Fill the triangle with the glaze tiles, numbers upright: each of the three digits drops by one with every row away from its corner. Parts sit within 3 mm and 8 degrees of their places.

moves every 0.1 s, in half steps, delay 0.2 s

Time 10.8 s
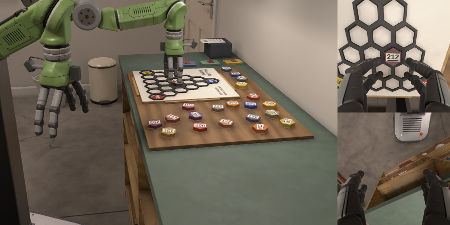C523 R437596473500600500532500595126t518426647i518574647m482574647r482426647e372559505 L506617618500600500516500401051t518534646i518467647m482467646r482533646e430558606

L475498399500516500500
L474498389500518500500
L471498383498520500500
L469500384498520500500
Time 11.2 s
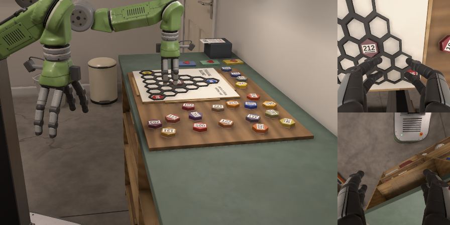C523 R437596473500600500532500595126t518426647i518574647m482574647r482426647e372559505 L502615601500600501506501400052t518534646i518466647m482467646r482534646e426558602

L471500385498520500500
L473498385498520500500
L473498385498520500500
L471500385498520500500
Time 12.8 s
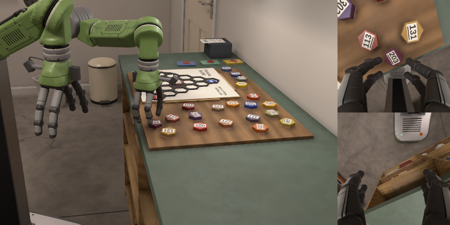C523 R437596473500600500532500595126t518426647i518574647m482574647r482426647e372559505 L486620534500600500466500406052t518534646i518466647m482466646r482534646e425560581

L501524504500502500500i500504500m500504500r500496500
L501524504t500496499i500506499m500505499r500494499
L500514502t500496500i500504500m500504500r500496500
L498506502t500496500i500505500m500504500r500496500
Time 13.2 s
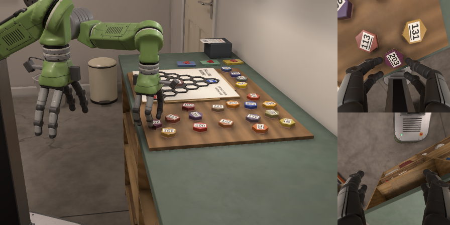C523 R437596473500600500532500595126t518426647i518574647m482574647r482426647e372559505 L486624534500600500465500406047t518532647i518469647m482469646r482532646e425560581

Lt500496501m500504501r500496501
L498488500t500499500i500501500m500501500r500499500
L498476502t500498499i500504499m500503499r500497499
L502464510500494500500i500505499
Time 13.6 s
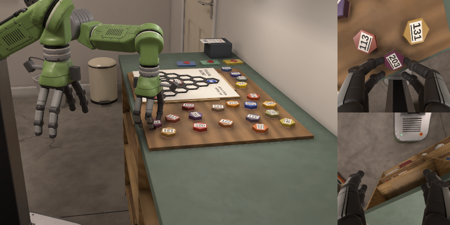C523 R437596473500600500532500595126t518426647i518574647m482574647r482426647e372559505 L487625534500600500465500406040t518528647i518472647m482473646r482527646e425561581

L506458521500486500500t500495499i500507499m500505499r500495499
L513460546500470500500
L520470574500452500500
L529482594500438500500
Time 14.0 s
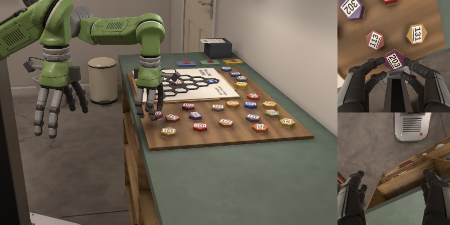C523 R437596473500600500532500595126t518426647i518574647m482574647r482426647e372559505 L488617537500600500472500404039t518528646i518473647m482477645r482524645e425559582

L535494603500432500500
L536500607502428500500e506502531
L538500607502428500500e509500529
L538498607502428500500e515500528
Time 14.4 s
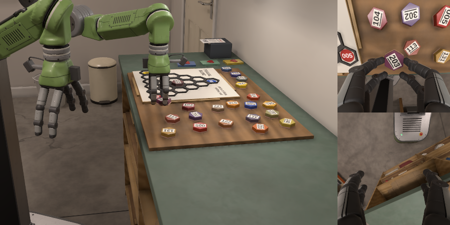C523 R437596473500600500532500595126t518426647i518574647m482574647r482426647e372559505 L494615557500600499518499402038t518527646i518473647m482479645r482522645e424560588

L540500607502428500500
L540500609502428500500
L542500608500430500500
L539502601500436500500
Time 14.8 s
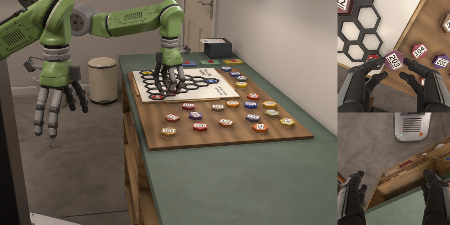C523 R437596473500600500532500595126t518426647i518574647m482574647r482426647e372559505 L502615577500600500561500420038t518527646i518473647m482479645r482521645e427560594

L534504587502444500500
L521504557504462499500
L510504531502480498500
L502506510
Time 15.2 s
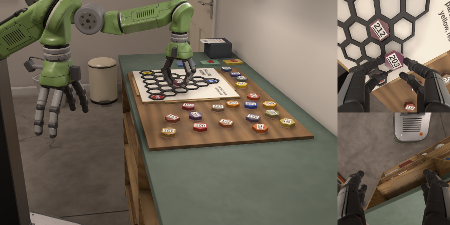C523 R437596473500600500532500595126t518426647i518574647m482574647r482426647e372559505 L511616600499600499592500461038t518527646i518473647m482479645r482521645e434560600

L498508502
L498506498
L500502498502500500500
hold
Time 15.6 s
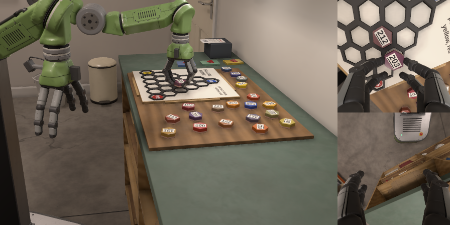C523 R437596473500600500532500595126t518426647i518574647m482574647r482426647e372559505 L512617602500600500594500466038t518527646i518473647m482479645r482521645e435561602

L498500500
hold
hold
hold
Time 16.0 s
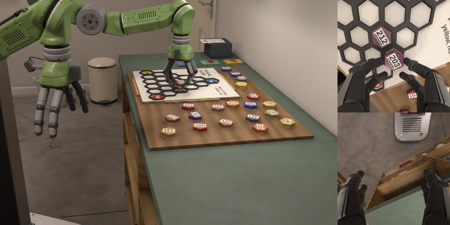C523 R437596473500600500532500595126t518426647i518574647m482574647r482426647e372559505 L512618602500600500594500466038t518527646i518473647m482479645r482521645e435561601

hold
L498498498
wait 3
L496510499
L494520499500502500500t500497500i500505499
L496518501t500499500i500502500
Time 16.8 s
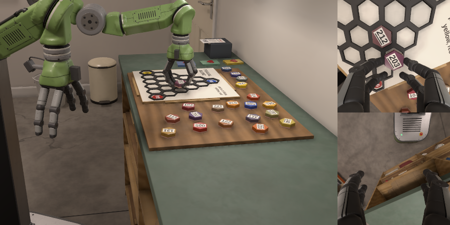C523 R437596473500600500532500595126t518426647i518574647m482574647r482426647e372559505 L512618602500600500594500466038t518527646i518473647m482479645r482521645e435561601

L498510500t500501500i500499500m500499500r500501500
Li500498500m500498500r500502500
Lt500502500i500498500m500497500r500503500
Lt500502500i500497500m500497500r500503500
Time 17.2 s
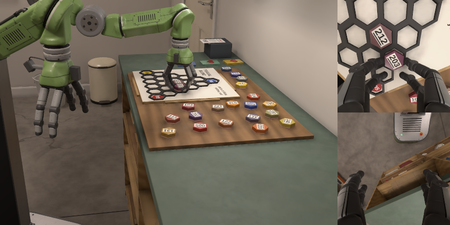C523 R437596473500600500532500595126t518426647i518574647m482574647r482426647e372559505 L512622602500600500594500465040t518528647i518473647m482479645r482522645e435562601

Lt500503500i500497500m500496500r500504500
Lt500502500m500494501r500506501
L498496500t500501500m500494501r500506501
L498488500t500502500i500497500m500493501r500507501
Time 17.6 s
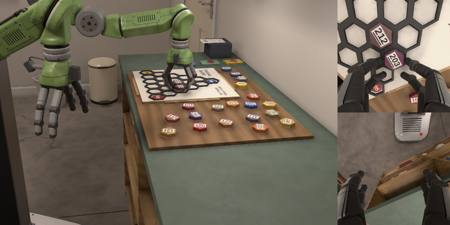C523 R437596473500600500532500595126t518426647i518574647m482574647r482426647e372559505 L512622602500600500594500465045t518531647i518470647m482475645r482525645e434562601

L498476498
L496468491500502500500m500496500r500504500
L496468478500504500500t500501500
L491480449500508500500
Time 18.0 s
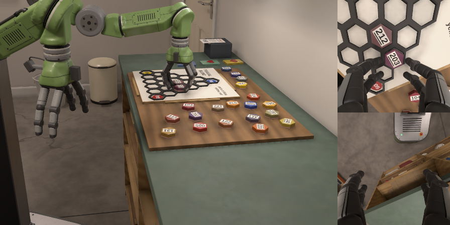C523 R437596473500600500532500595126t518426647i518574647m482574647r482426647e372559505 L511620602500600500594500465050t518533647i518467647m482468646r482532646e434561601

L485492419500514500500
L481498396500518500500
L479498384498520500500
L478498380498520500500
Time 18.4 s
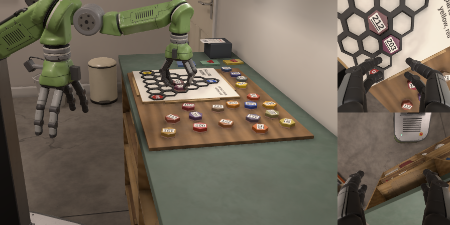C523 R437596473500600500532500595126t518426647i518574647m482574647r482426647e372559505 L510615592500600501591500459051t518534647i518467647m482466646r482534646e433561598

L480498380498520500500
L478502382498520500500
L479504384498520500500
L481510394500518500500
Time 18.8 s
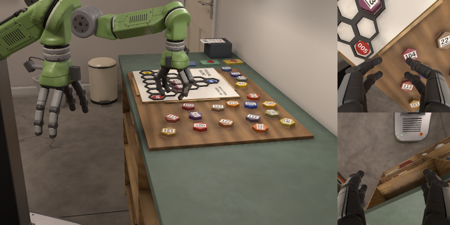C523 R437596473500600500532500595126t518426647i518574647m482574647r482426647e372559505 L506615570500600501585500448051t518534647i518466647m482466646r482534646e433561590

L485512407500516500500
L489516439498512500500
L492516469
L496512491
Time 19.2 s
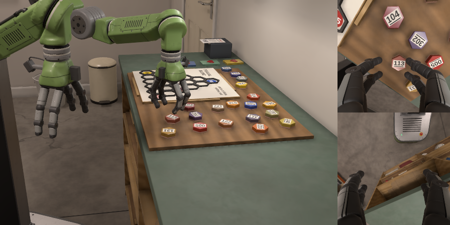C523 R437596473500600500532500595126t518426647i518574647m482574647r482426647e372559505 L502617546500600501577501436051t518534647i518466647m482466646r482534646e435559580

L498506498
hold
hold
hold
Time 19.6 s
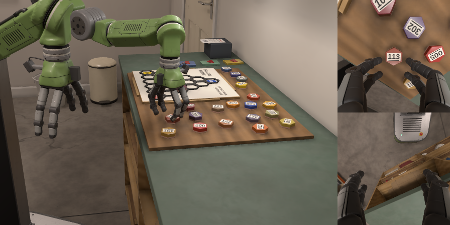C523 R437596473500600500532500595126t518426647i518574647m482574647r482426647e372559505 L501620539500600500575501434051t518534647i518466647m482466646r482534646e435560579

hold
hold
L499500504
hold
hold
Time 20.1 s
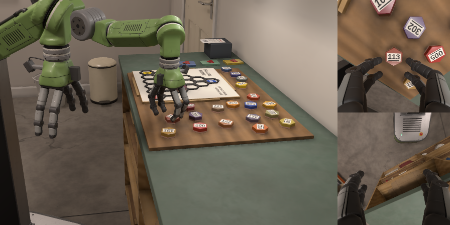C523 R437596473500600500532500595126t518426647i518574647m482574647r482426647e372559505 L501620539500600500575500434051t518534647i518466647m482466646r482534646e435560579

hold
L500510502t500499499i500502499m500501500r500499500
L503522504500502500500t500496499i500506498m500505499r500495499
L501524504t500498500i500503500m500502500r500498500
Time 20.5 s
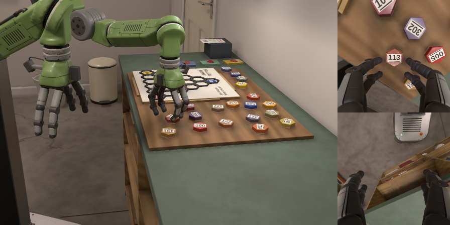C523 R437596473500600500532500595126t518426647i518574647m482574647r482426647e372559505 L501621539500600500575500434051t518534647i518466647m482466646r482534646e435560579

L498514502t500496500i500504500m500504500r500496500
L498506502t500496501i500504501m500504501r500496501
L498498502t500496500
L498486500t500496500i500503500m500504500r500496500
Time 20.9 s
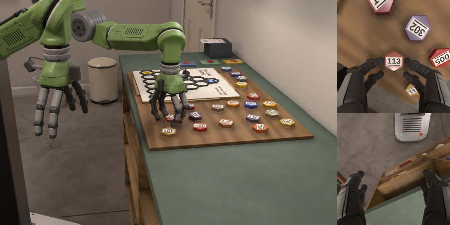C523 R437596473500600500532500595126t518426647i518574647m482574647r482426647e372559505 L502625540499600500574501433045t518531646i518470646m482469646r482531646e436561579

L498474502t500498499i500503499
L498464511500502498500t500497499i500505498m500504499r500496499
L496458525500506500500t500496499i500507498m500504499r500496499
L493462560500516500500
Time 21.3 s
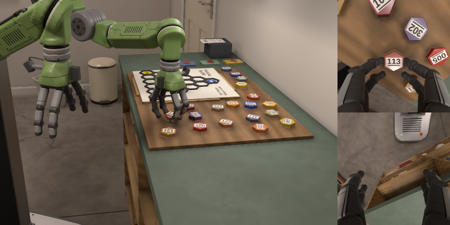C523 R437596473500600500532500595126t518426647i518574647m482574647r482426647e372559505 L502622540500600500574500433040t518528647i518472647m482474646r482527646e435561579

L491470593500524500500t500495499i500506499
L487484618500532500500
L485494631500536502500
L484500637502536502500
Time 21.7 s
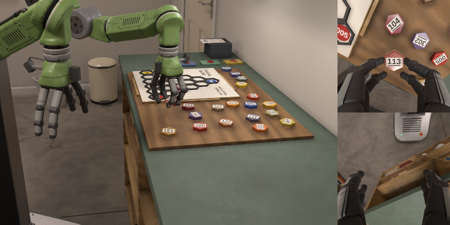C523 R437596473500600500532500595126t518426647i518574647m482574647r482426647e372559505 L501614554501600499565499424039t518528646i518473646m482477646r482523646e431560585

L486500637502536500500
L488502636502538500500
Re502502500 L488502634502538502500e480486534
L488504624502534502500
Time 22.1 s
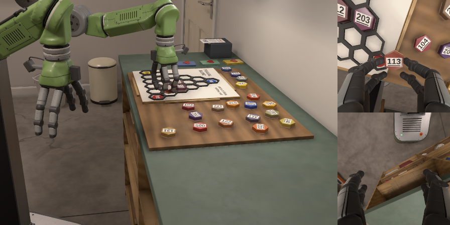C523 R437596473500600500532500595126t518426647i518574647m482574647r482426647e372559505 L498614583500600499542499409038t518527646i518473646m482477646r482523646e423561596

L491506607502528500500
L493508574502520500500
L495506540502510500500
L497506515502504500500
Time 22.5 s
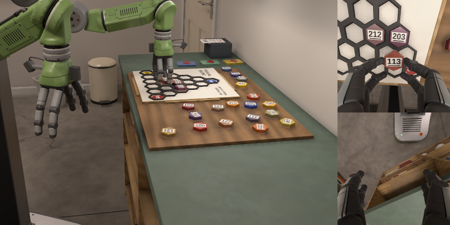C523 R437596473500600500532500595126t518426647i518574647m482574647r482426647e372559505 L496615605500600499522499402038t518527646i518473646m482477646r482523646e420559602

L498508502
L500506498
L498504498
L498502500
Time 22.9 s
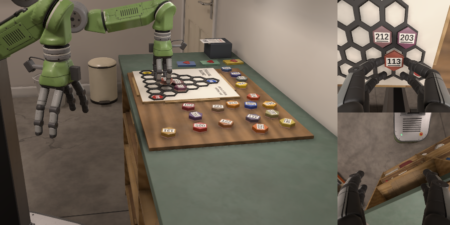C523 R437596473500600500532500595126t518426647i518574647m482574647r482426647e372559505 L496617610500600500517500401038t518527646i518473646m482477646r482523646e419559603

hold
hold
hold
hold
hold
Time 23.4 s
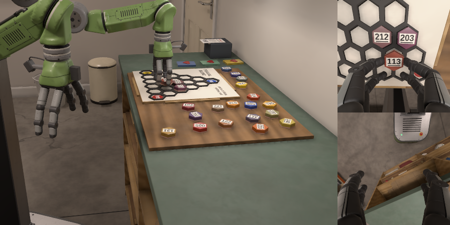C523 R437596473500600500532500595126t518426647i518574647m482574647r482426647e372559505 L496618610500600500517500402038t518527646i518473646m482477646r482523646e419560603

L496498499
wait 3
L498512500
L498522500t500497499i500505499
L498520500t500499500i500502500
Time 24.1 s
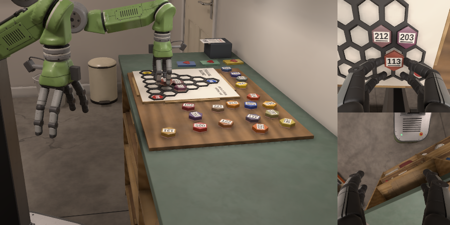C523 R437596473500600500532500595126t518426647i518574647m482574647r482426647e372559505 L496618610500600500517500402038t518527646i518473646m482477646r482523646e419560603

L498512500t500501500i500499500m500499500r500501500
L498504500t500501500m500498500r500502500
L498500500500502500500t500502500i500498500m500497500r500503500
Lt500503500i500497500m500497500r500503500
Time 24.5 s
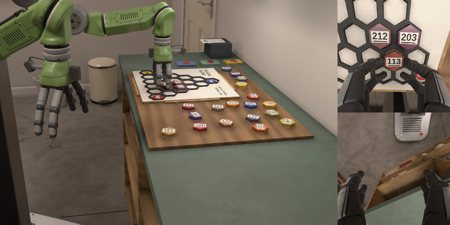C523 R437596473500600500532500595126t518426647i518574647m482574647r482426647e372559505 L496622610500600500517500402040t518528647i518472647m482477646r482523646e419561603

Lm500497500r500503500
L498496500m500496500r500504500
L498486500t500503500i500496500m500493501r500507501
L500476498i500497500
